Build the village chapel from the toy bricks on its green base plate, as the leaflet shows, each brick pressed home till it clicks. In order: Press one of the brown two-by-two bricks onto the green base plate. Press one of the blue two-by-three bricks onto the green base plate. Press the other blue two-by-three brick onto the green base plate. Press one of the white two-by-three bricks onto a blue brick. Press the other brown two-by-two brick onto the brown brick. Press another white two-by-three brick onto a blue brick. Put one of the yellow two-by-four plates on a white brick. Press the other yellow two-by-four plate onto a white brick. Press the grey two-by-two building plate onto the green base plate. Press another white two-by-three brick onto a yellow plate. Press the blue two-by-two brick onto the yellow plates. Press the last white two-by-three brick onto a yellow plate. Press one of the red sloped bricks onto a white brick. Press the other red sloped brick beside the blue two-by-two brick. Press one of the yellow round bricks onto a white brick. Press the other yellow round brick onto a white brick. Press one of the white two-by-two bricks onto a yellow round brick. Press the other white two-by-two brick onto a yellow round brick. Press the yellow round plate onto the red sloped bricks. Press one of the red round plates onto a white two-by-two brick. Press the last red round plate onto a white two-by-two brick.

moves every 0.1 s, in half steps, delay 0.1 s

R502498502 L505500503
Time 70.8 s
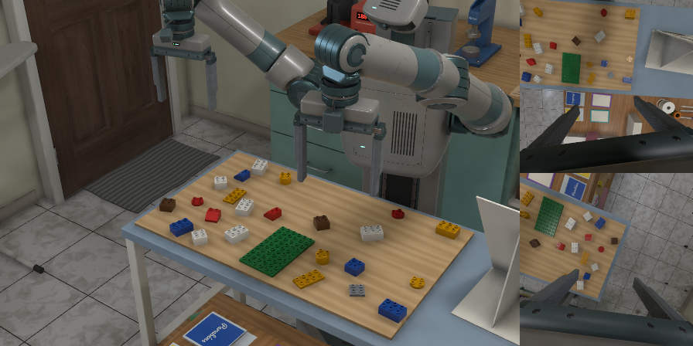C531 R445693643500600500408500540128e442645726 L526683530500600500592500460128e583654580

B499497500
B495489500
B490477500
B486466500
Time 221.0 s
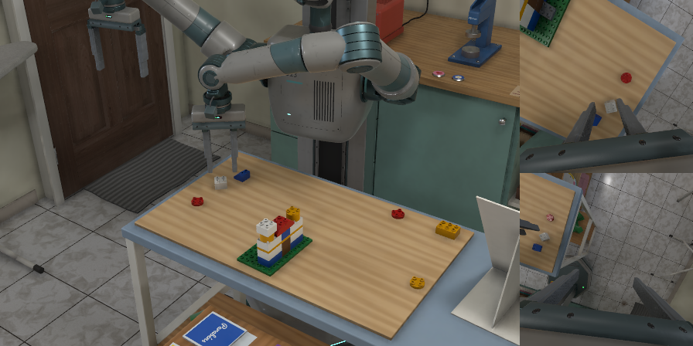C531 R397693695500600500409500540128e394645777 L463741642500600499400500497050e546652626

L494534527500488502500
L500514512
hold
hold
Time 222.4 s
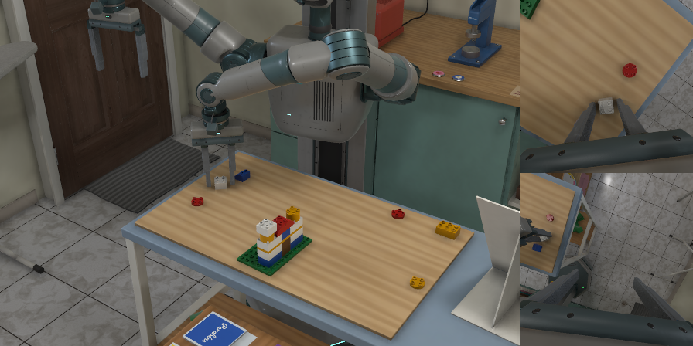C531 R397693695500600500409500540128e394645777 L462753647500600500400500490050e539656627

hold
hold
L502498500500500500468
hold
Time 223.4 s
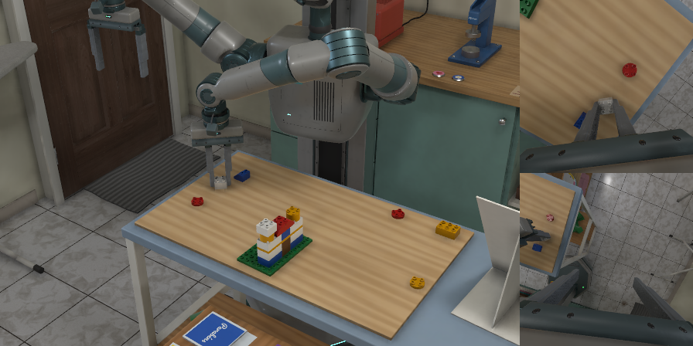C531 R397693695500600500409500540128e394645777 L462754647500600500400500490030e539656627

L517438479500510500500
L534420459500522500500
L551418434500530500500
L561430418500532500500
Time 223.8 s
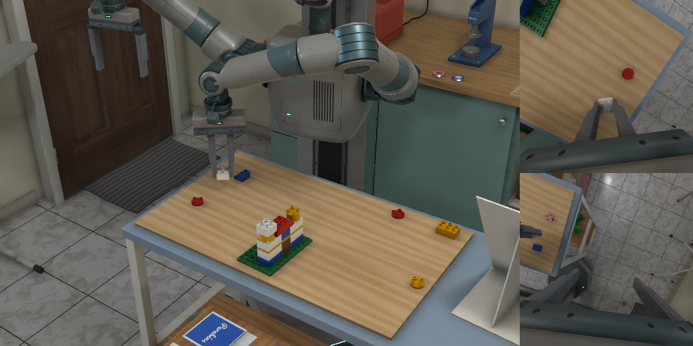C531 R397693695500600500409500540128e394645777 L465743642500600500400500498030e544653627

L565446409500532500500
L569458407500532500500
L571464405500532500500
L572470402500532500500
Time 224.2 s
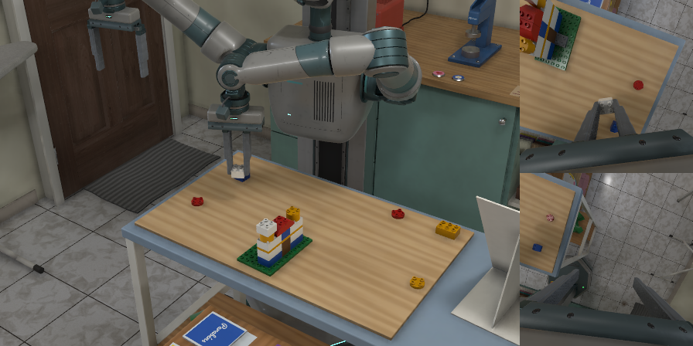C531 R397693695500600500409500540128e394645777 L477733626499600500402499519030e559653620

L572476402500532498500
L572482400498532498500
L572486400498532498500e560522479
L574488400498534500500e560522481
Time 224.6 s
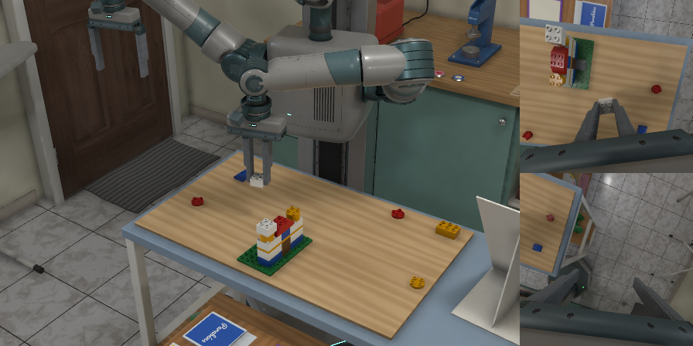C531 R397693695500600500409500540128e394645777 L489729608500600500408500538030e573658615

L574492400500534500500
L572496402500532500500
L562500416500526500500
L549502434498520500500
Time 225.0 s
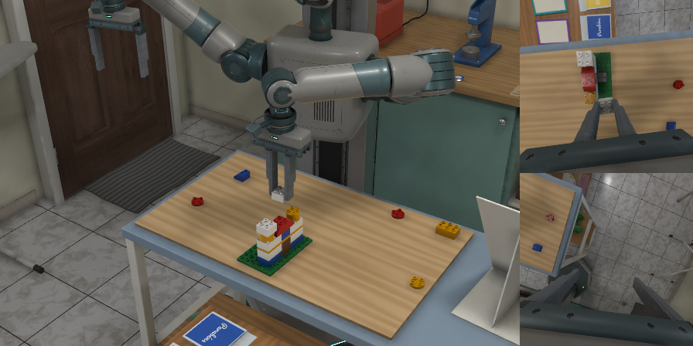C531 R397693695500600500409500540128e394645778 L502728590500600501418499557030e584662611

L531502463498512498500
hold
hold
hold
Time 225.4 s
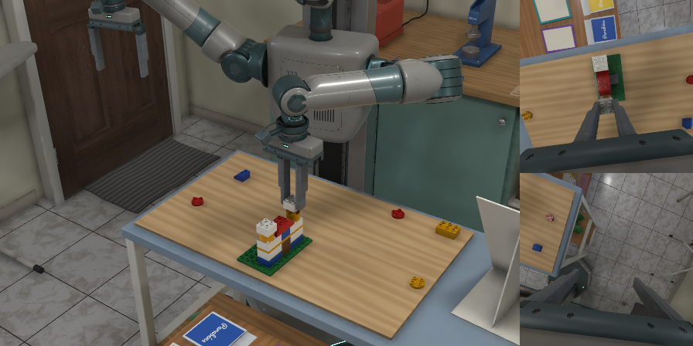C531 R397693695500600500409500540128e394646778 L507728583500600500422500562030e588665610

hold
L502504502
L502508502
L502510502
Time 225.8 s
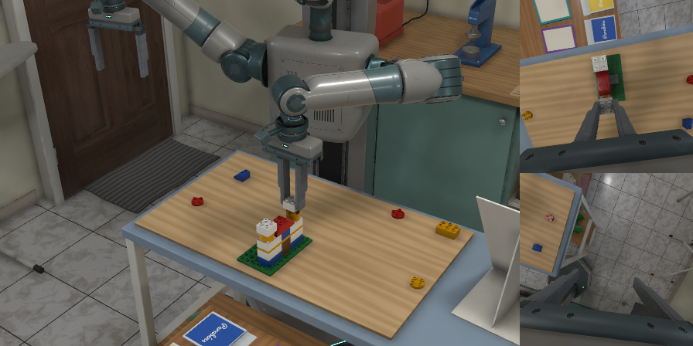C531 R397693695500600500409500540128e394645778 L507729583500600500422500562030e588665610

L500510502
hold
L501504504
L503502504
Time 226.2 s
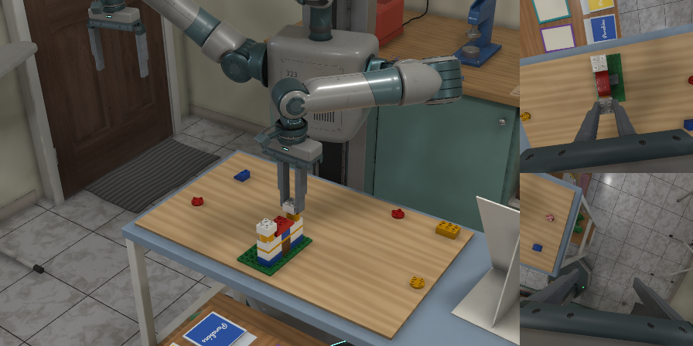C531 R397693695500600500409500540128e394645778 L507730583500600500422500562030e588666609

L507502503
L508502499
L508502497
L503502495
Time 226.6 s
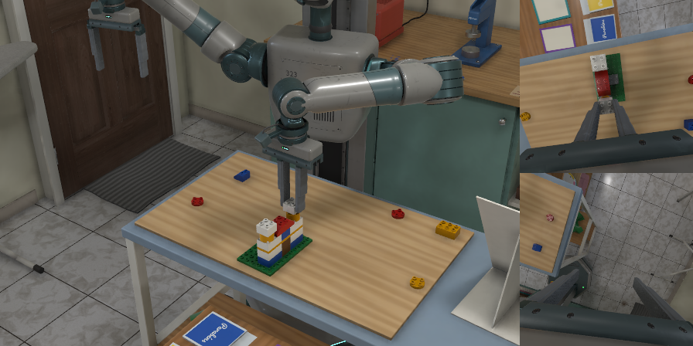C531 R397693695500600500409500540128e394645777 L507730583500600500422500562030e588666609

L497502496
L496502501
L497502505
L501506506
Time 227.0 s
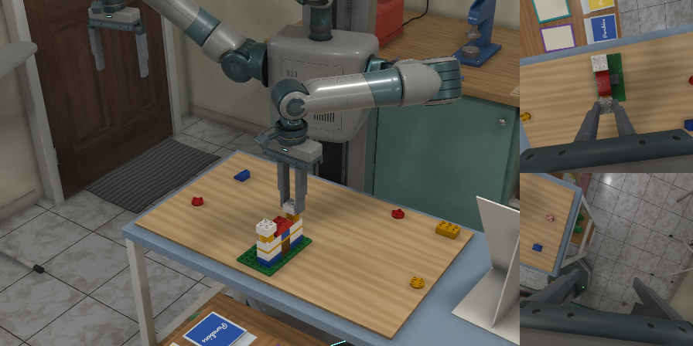C531 R397693695500600500409500540128e394645777 L507731583501600500422500562030e587666609

L503512504
L503518504500500502500
L502524502
L502522502
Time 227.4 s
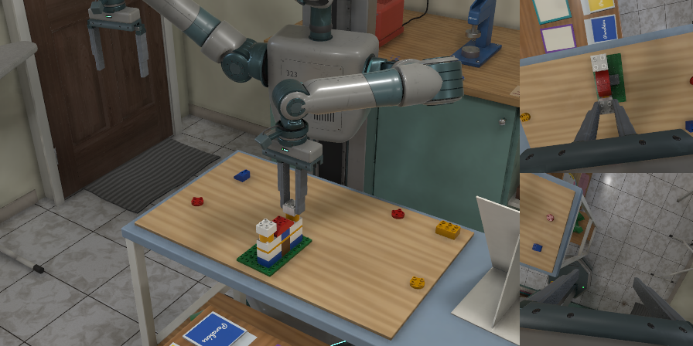C531 R397693695500600500409500540128e394645777 L507731583500600499422501562030e588666609

hold
hold
L502512502
L503504504502500500520
L503502504
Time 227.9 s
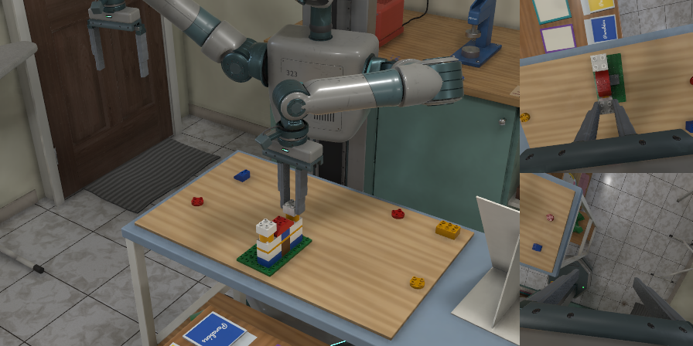C531 R397693695500600500409500540128e394645777 L507731583500600499422501562030e588667609

hold
hold
L504490501
L502464500
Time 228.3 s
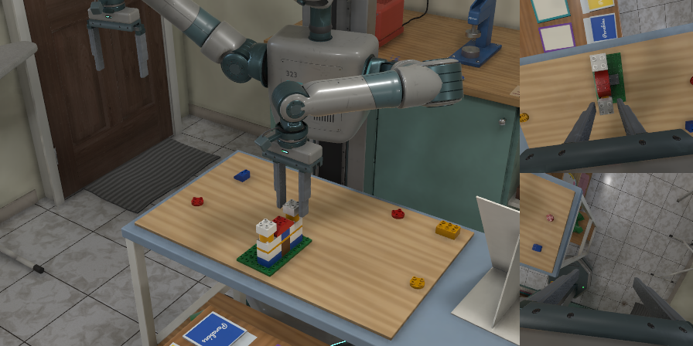C531 R397693695500600500409500540128e394645778 L507732583500600500422500562050e588667609

L508440497500504500500
L538442480500520500500e520482509
L573466461500538500500e549500503
L599490443500548500500
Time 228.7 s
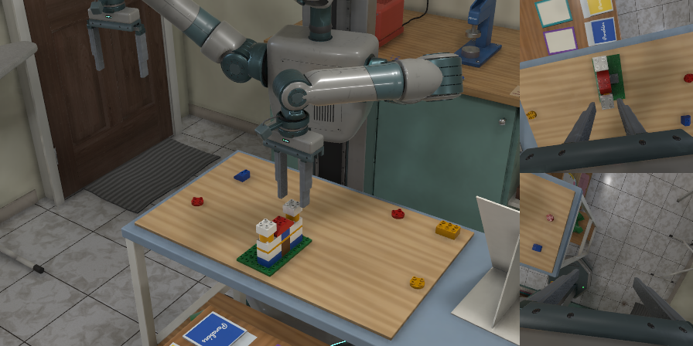C531 R397693695500600500409500540128e394645778 L508724582500600500424500565050e589664610

L608502437500552500500
L606510438500554500500
L604514438500554500500
L602516438500554500500
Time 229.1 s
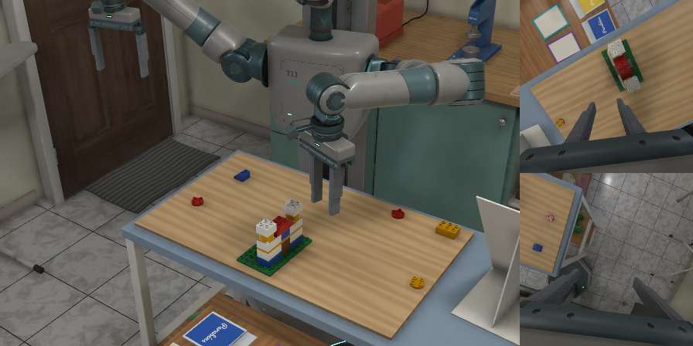C531 R397693695500600500409500540128e394645777 L526724571500600500448500586050e602668610

L602520440500554500500
L602526440500556500500e551532501
L602532440500556500500e545530501
L599538443498554498500
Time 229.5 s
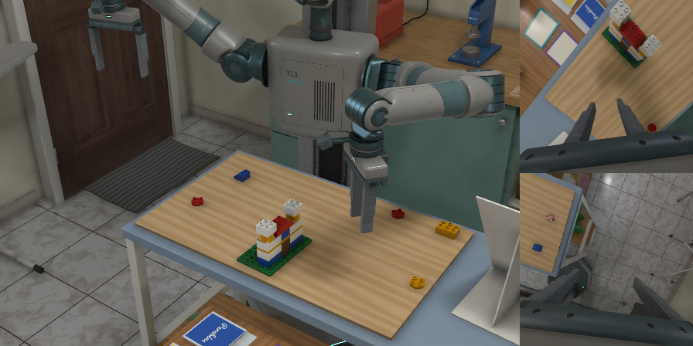C531 R397693695500600500409500540128e394645778 L545727560499600500481499598050e613675609

L595548445498554498500
L589558448498554498500
L582566451500554500500
L563566464500546500500
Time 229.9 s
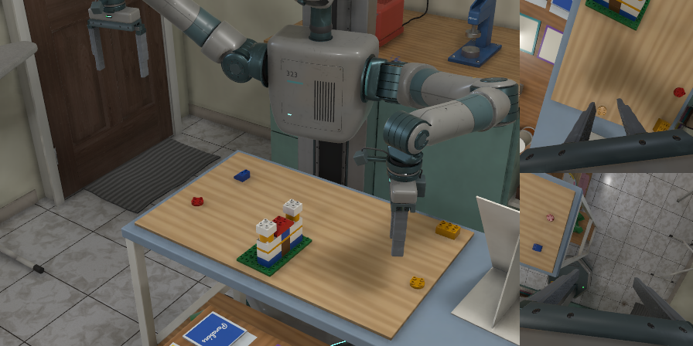C531 R397693695500600500409500540128e394646778 L560734551500600500511500599050e621681610

L545558475500536500500
L523536489498522498500
hold
hold
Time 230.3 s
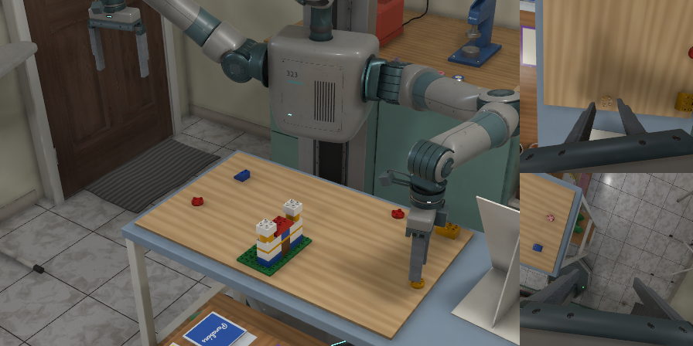C531 R397693695500600500409500540128e394646778 L571747544500600501538499592050e625688610

hold
hold
L500518502500500500494
L498538502500500502490
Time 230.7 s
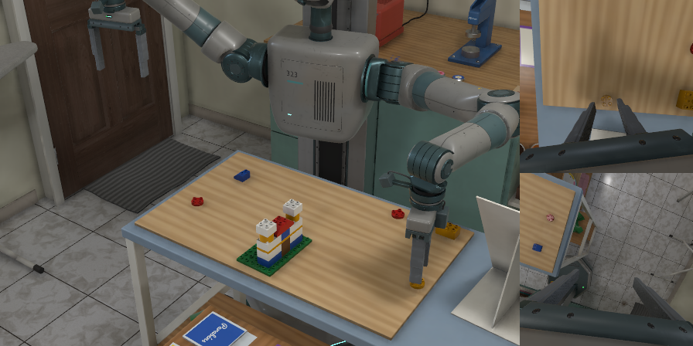C531 R397693695500600500409500540128e394646777 L571747544500600500539500592050e625688610

L500544502
L500532502500500500496
L500516502
L500508502
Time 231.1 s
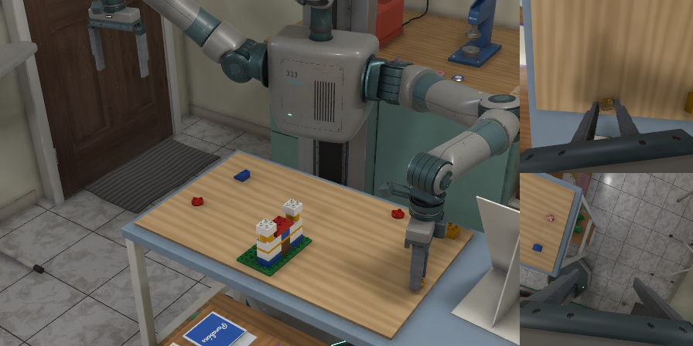C531 R397693695500600500409500540128e394646777 L571754544500600500539500592036e626691609

hold
hold
L502498502500500500497
hold
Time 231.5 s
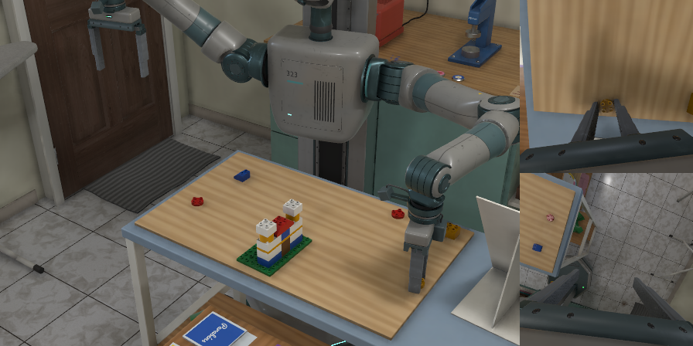C531 R397693695500600500409500540128e394646777 L571755544500600500539500592036e626692609

L500498502500500500497
hold
L500498502500500500497
hold
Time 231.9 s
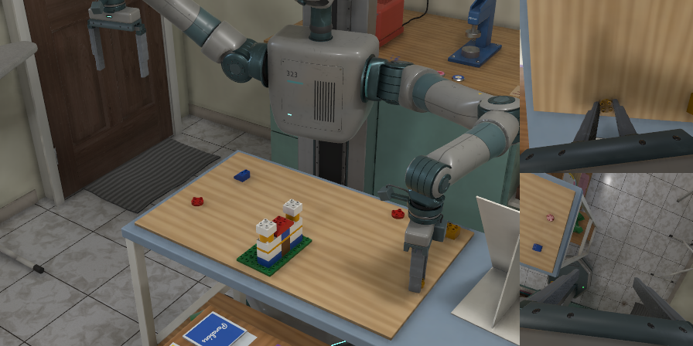C531 R397693695500600500409500540128e394646777 L571755544500600500539500592031e626692609

hold
L500498502498500500496
L500498502498500500509
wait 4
L502482502500500500490
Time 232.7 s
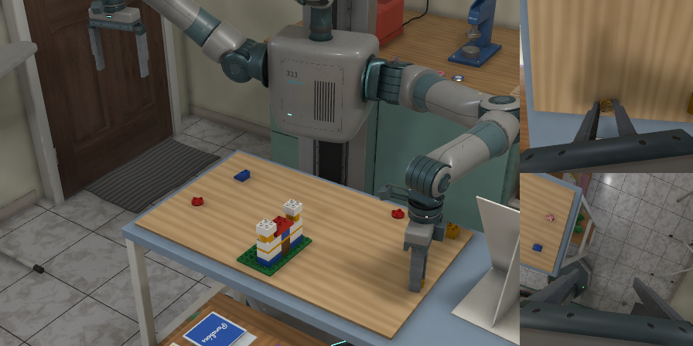C531 R397693695500600500409500540128e394646777 L571755544500600500539500592031e626692609

L499462504500496500500
L481432511500482502500e480464499
L462410518500468500500
L437404527500458500500
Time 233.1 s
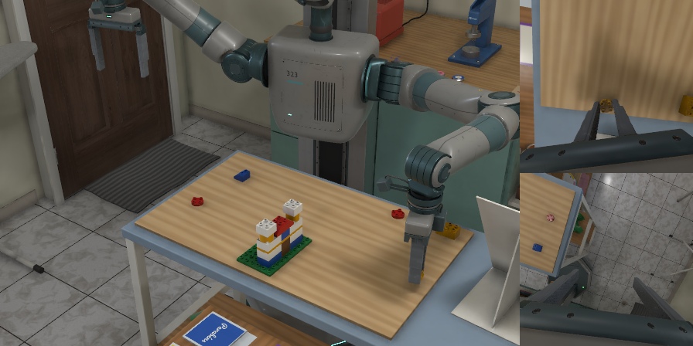C531 R398693695500600500409500540128e394646777 L569748545500600500533500594030e625689609

L420412534500454500500
L407426540500452500500
L401438543502452500500
L398448546500452500500
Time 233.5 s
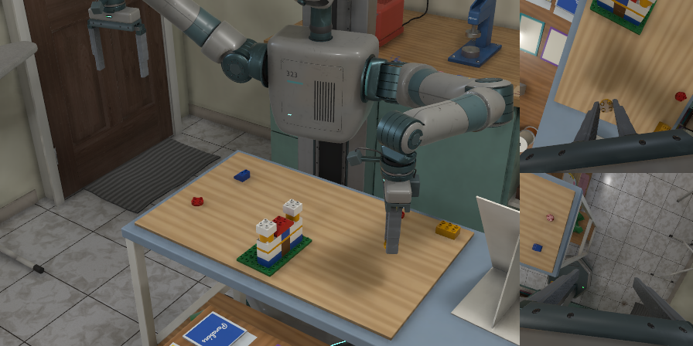C531 R397693695500600500409500540128e394646777 L555732550500600500505500600030e617680609

L394456546500452500500e427462497
L392462548500452500500e423462497
L390468549500452500500e419466500
L388474549500452502500e417472500
